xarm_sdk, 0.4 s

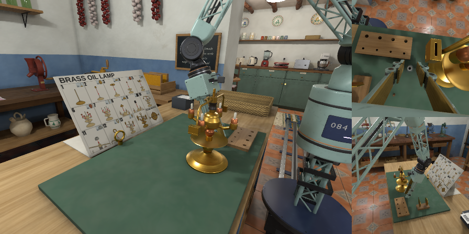R 569 -449 55, 1 41 -91, 100 -2 0, 43. Camera 1180 -260 355, -79 -50 -35, -55 84 3
arm.set_servo_cartesian([569.3, -449.5, 55.2, 179.9, -24.2, 88.9])
arm.set_gripper_position(207)

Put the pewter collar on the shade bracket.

arm.set_servo_cartesian([568.6, -450.1, 46.2, 179.9, -24.2, 88.9])
